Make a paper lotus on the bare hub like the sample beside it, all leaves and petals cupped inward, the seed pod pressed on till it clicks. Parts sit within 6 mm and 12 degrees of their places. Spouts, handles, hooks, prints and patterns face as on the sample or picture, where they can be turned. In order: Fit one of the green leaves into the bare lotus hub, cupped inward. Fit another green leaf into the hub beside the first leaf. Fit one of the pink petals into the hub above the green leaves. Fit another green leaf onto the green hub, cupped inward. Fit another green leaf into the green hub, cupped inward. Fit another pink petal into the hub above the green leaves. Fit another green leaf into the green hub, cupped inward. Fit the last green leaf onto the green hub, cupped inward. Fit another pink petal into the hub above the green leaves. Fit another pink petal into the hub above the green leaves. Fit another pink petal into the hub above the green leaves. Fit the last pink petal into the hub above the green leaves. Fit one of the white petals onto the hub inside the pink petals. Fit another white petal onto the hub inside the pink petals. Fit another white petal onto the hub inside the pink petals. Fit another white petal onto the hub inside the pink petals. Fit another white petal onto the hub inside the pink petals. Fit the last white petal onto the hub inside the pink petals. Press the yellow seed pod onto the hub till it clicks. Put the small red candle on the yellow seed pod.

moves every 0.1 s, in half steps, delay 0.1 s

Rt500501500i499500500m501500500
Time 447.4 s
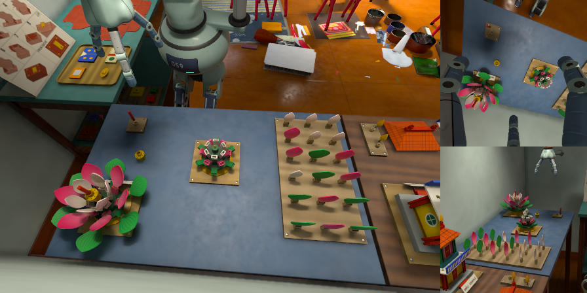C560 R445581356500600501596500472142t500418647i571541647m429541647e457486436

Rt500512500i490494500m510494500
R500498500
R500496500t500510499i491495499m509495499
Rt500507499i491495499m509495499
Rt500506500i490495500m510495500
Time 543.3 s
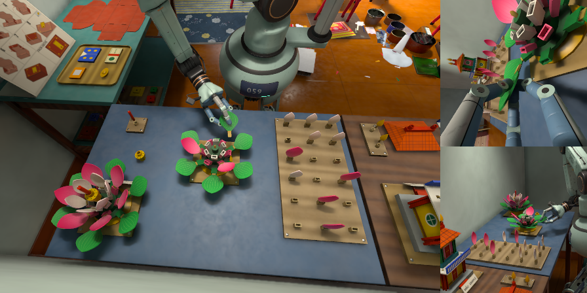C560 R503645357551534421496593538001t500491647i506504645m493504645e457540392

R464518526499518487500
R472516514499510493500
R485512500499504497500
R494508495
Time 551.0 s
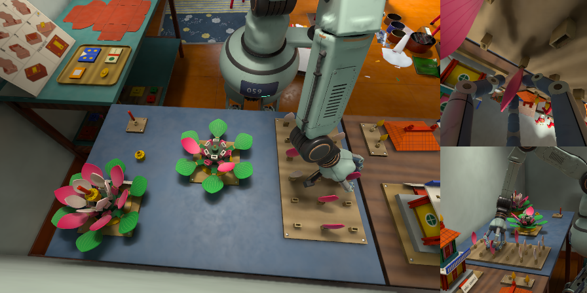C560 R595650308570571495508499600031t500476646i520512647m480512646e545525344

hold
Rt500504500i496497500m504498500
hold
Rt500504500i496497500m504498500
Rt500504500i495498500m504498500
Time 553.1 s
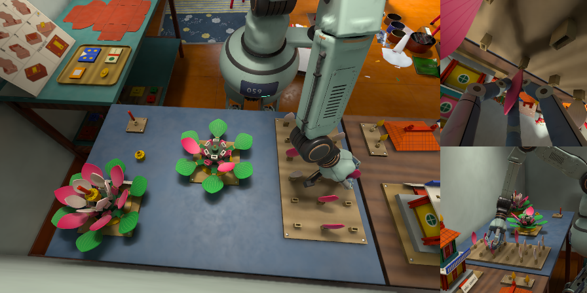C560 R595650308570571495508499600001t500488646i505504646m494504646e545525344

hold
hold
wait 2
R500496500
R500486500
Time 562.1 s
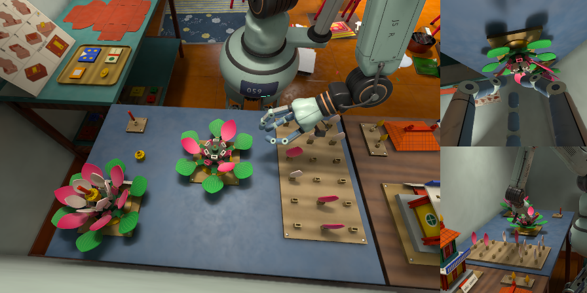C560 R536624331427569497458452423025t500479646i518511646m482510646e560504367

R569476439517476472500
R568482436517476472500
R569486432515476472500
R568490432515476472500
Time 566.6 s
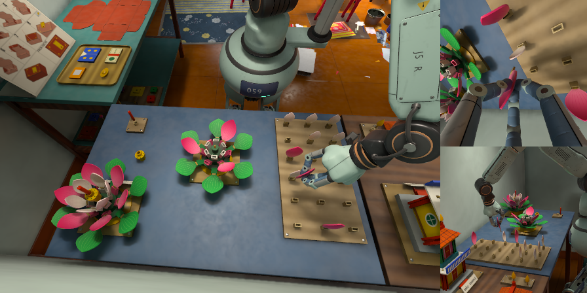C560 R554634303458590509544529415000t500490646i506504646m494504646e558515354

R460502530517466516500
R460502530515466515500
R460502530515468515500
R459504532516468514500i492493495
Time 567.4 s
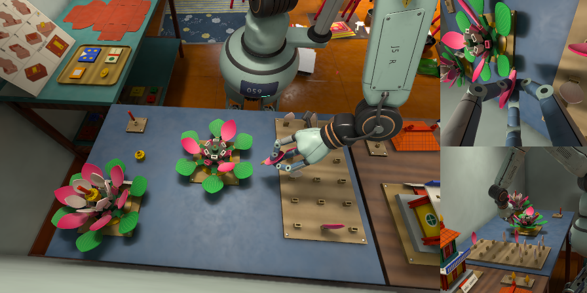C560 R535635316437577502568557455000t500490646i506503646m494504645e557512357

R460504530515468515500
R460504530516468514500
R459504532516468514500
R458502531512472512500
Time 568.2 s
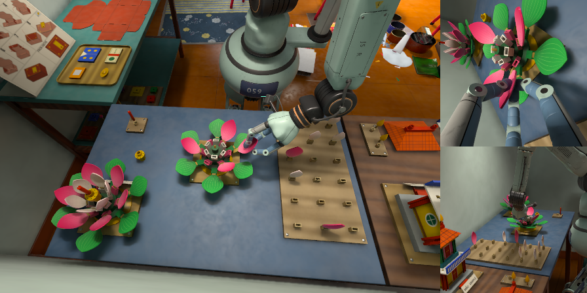C560 R518636327427567488568573494000t500490646i506503646m494504645e554511358

hold
hold
hold
R497502501501502494500
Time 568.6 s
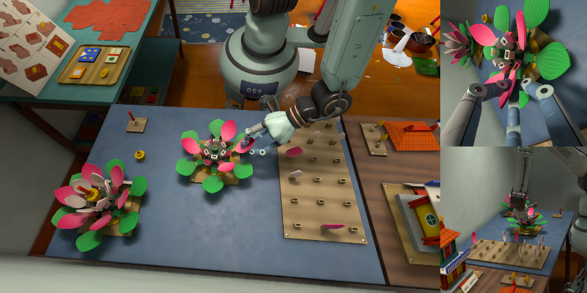C560 R518636328427567488568573494000t500490646i506503646m494504645e553511357

R496504500500504489500
R494506499500504491500
R496506500499502493500
R496508500
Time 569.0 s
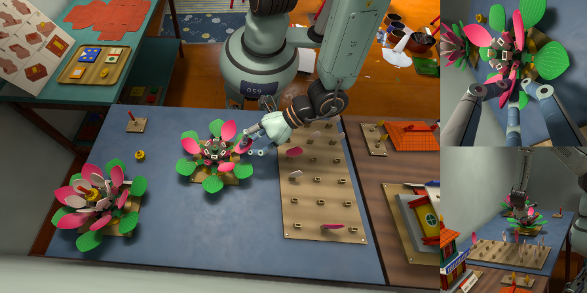C560 R517638328431572490573568492000t500490646i506503646m494504645e551510358

R493508501
R491512500
R491514500
R488514501
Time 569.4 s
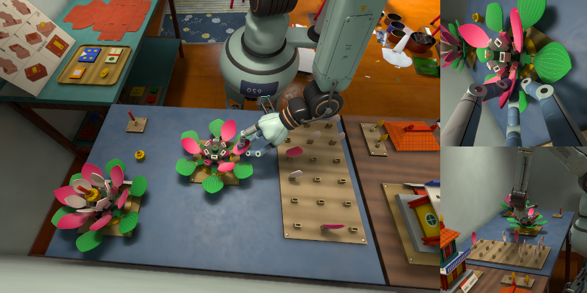C560 R515641328432572490573568492000t500490646i506503646m494504645e550511356

R488512501t499509495i493493494
hold
hold
hold
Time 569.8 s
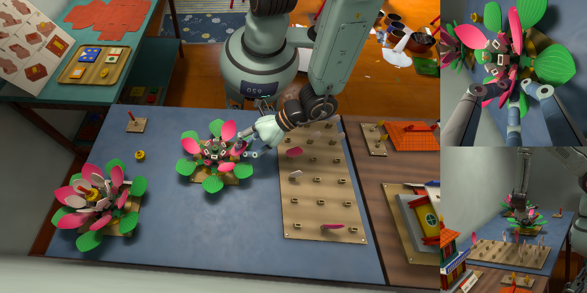C560 R514642328432572490573568492000t500490646i505503645m497504644e549512355

Rt500504498i497496498m502497498
Rt500501500i500500501m499500500
Rt500498500i502501500m497501500
Rt500496500i504502500m495502501
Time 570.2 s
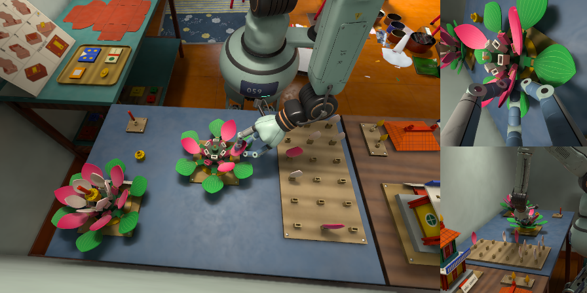C560 R514642328432572490573568492002t500488646i507504646m495505645e549512355

Rt500490500i510505500m490505501
Rt500490500i509505500m489505501
Rt500495500i508504501m491504501
hold
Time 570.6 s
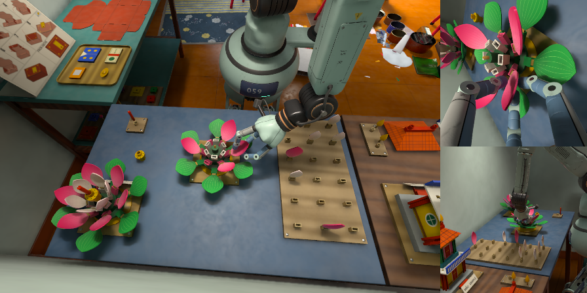C560 R514642328432572490573568492022t500479646i516509646m485510646e549512355

R500502500m497501501
R503504499i501501500
R504504500
R504504500
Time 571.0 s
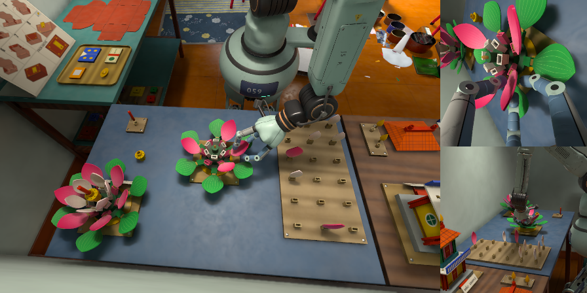C560 R514642328431572490573568492025t500479646i518510646m483511647e550513355

R506498501
R510488502
R515476505
R524464506
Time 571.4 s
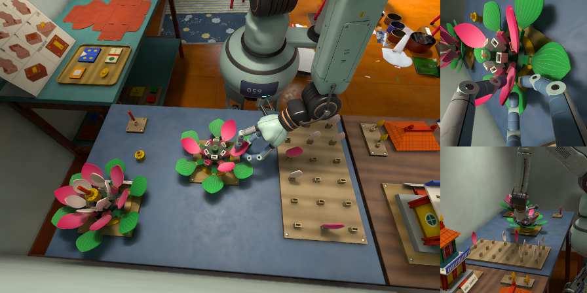C560 R517639329432572489573568492025t500479646i518510646m483511647e551511357

R532452506
R537442506503500499500
R542444499505492498500
R546456485511484496500
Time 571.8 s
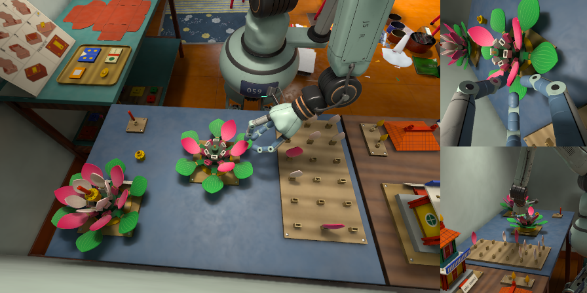C560 R524628329432573489574567495025t500479646i518510646m483511647e552502367

R545470472514476493500
R545480463517470492500
R543484458517468492500
R541490457517470490500
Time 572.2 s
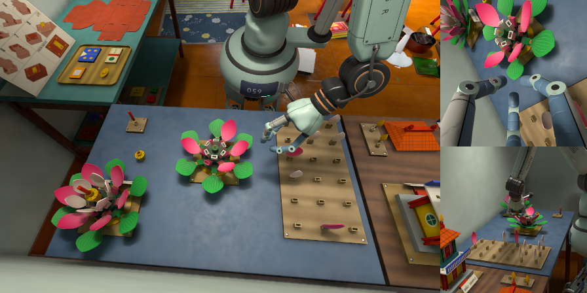C560 R534624322439578484576563518025t500479646i518510646m483511647e553499371

R543492453517468490500
R540494454517468492500
R539494452517466490500
R539496452517468490500
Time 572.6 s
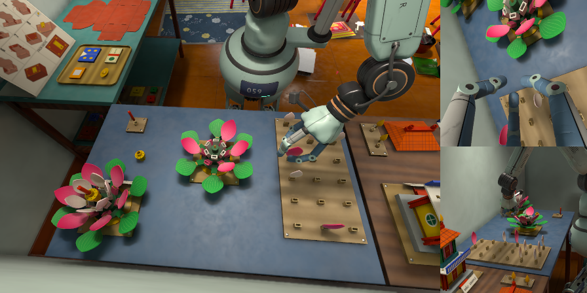C560 R543622312449584482573553543025t500479646i518510646m483511647e553500370

R540496450517468490500
R540496450519468491500
R539496452518468493500
R542498451517466492500
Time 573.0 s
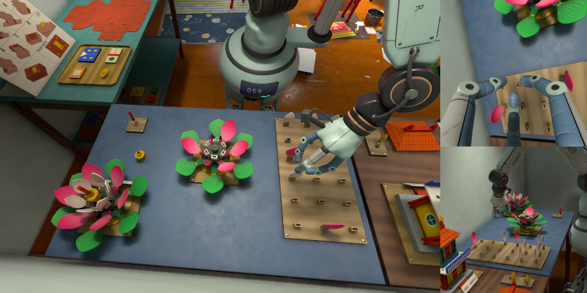C560 R552622301459590484563541566025t500479646i518510646m483511647e554503367

R542498451517466490500
R540500450517468490500
R540502450517468490500
R540504450519468491500
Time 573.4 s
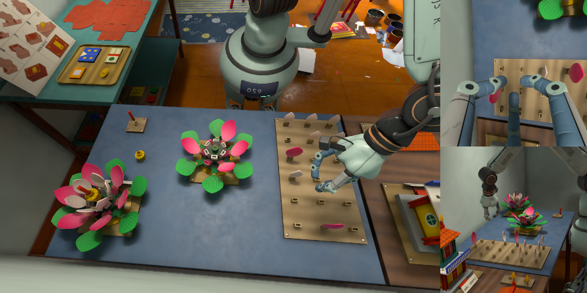C560 R561622290469594487547527584025t500479646i518510646m483511647e556508361

R541508453519468491500
R538514454517468492500
R536520455517468492500
R535528456517468490500
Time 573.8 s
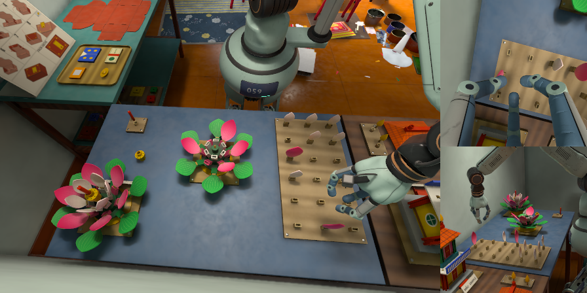C560 R570625280477597494527512596025t500479646i518510646m483511647e559517353

R531538459517470490500
R524548465514474493500
R513558475511482496500
R499566487505490498500
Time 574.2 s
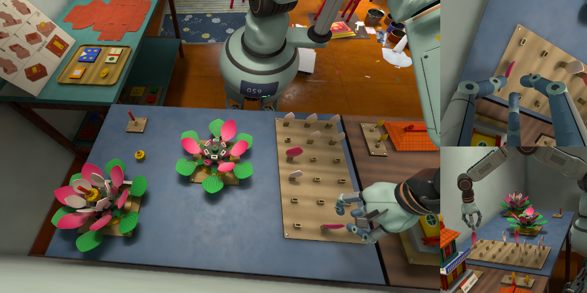C560 R575635273482598502509500600025t500479646i518510646m483510647e561531344

R491566496
R489558500
R493546501
R495534502
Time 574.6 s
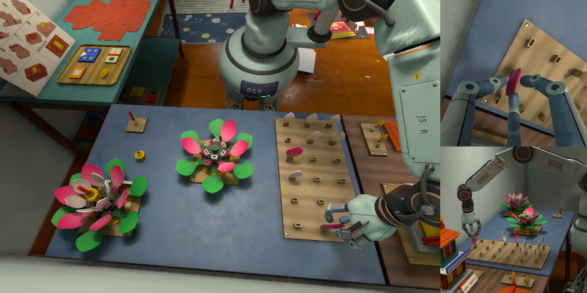C560 R574647272483598502507499600025t500479646i518510646m483510647e561538340

R497520501
hold
R500502500
R500500500
hold
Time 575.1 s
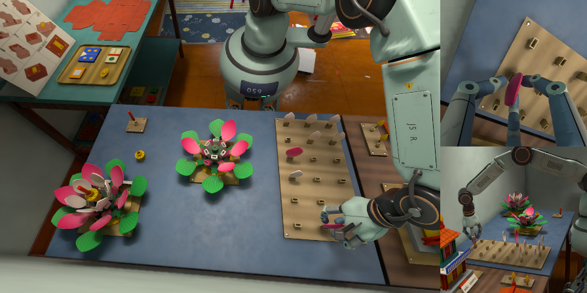C560 R573650273483598502507499600025t500479646i518510646m483510647e561540340

Rt500504500i496498500m504497500
hold
Rt500504500i496498500m504497500
Rt500504500i496497500m505497500
Rt500504500i496497500
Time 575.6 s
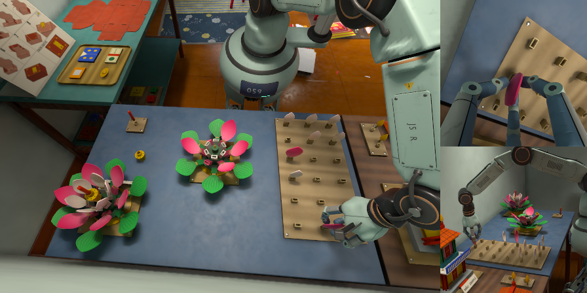C560 R573650273483598502507499600016t500484646i514508647m486508647e561539340

Rt500504500i496497500m505497500
Rt500505500i495497500m505497500
Rt500499500i495497500m505497500
Ri495497500m505496500
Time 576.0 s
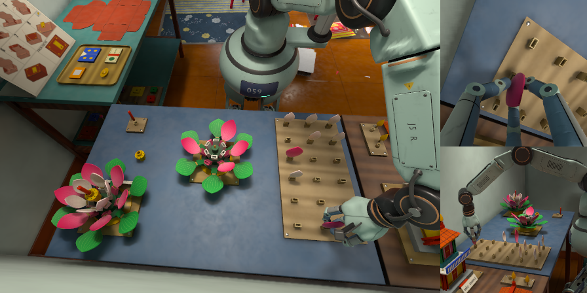C560 R573650273483598502507499600006t500487647i509506647m492505648e561539340

Ri495496499m505497499
Rt500506498i496497497m505497497
Rt500510496i492496494m508495493
Rt500512495i489494492m511494492
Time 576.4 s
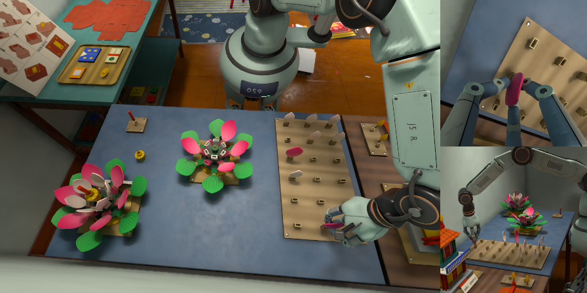C560 R573650273483598502507499600003t500486647i507504647m494504647e561539340

hold
hold
hold
R498500499
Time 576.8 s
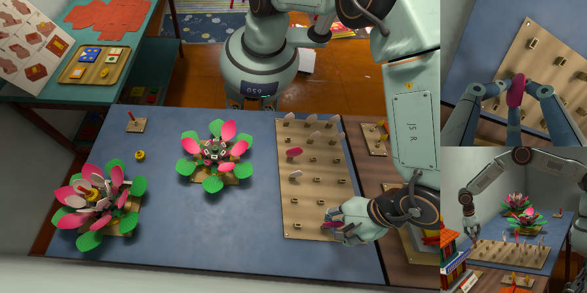C560 R573650273483598502507499600001t500488646i506504646m495504646e561539340

hold
hold
R501500498
R501494498
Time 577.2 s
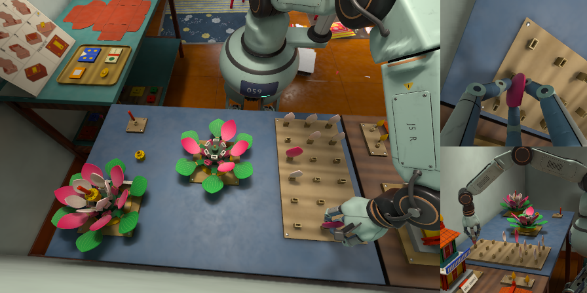C560 R573650272483598502507499600001t500488646i506504646m495504646e561540340

R500484500
R499470502
R497456503500502500500
R484448511502508496500
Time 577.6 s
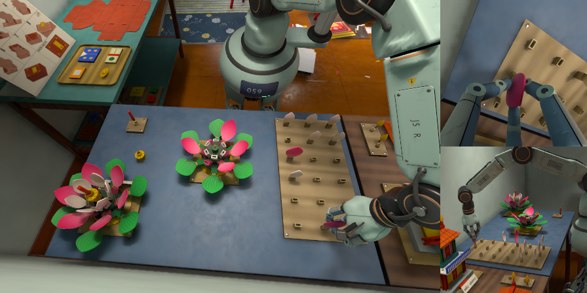C560 R573644273483598502508499600001t500488646i506504646m495504646e561536341

R470448519501516494500
R457450527502524490500
R454458530503530488500
R457466529504534486500
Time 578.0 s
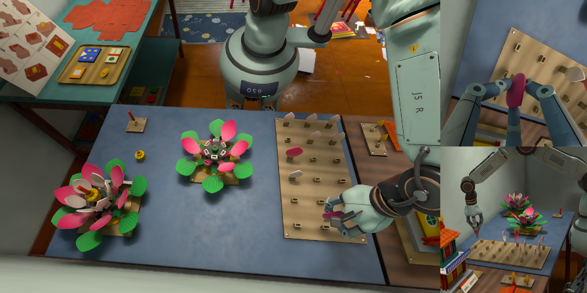C560 R565633278490599505524498597001t500488646i506504646m495504646e554525346

R458472531504536486500
R457474533504536486500
R454476534504536486500
R453478536504536486500
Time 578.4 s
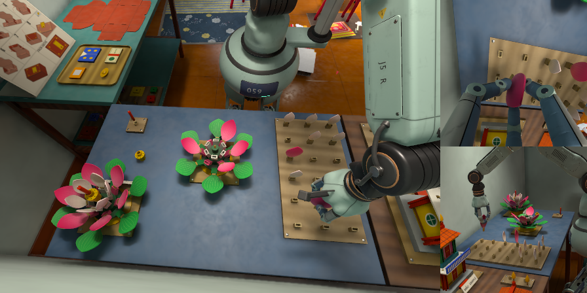C560 R557628284501600508546493588001t500488646i506504646m495504646e545516351

R453480536504536486500
R453482536504536486500
R455484537502536486500
R454484539503536484500
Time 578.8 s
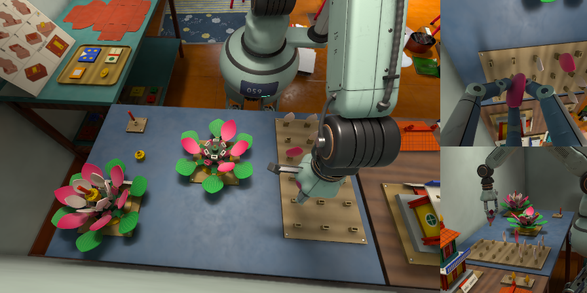C560 R548624292513599508567485573001t500488646i506504646m495504646e537509358

R452486540505534485500
R452488540504536486500
R453490541504536486500
R453492541504536486500
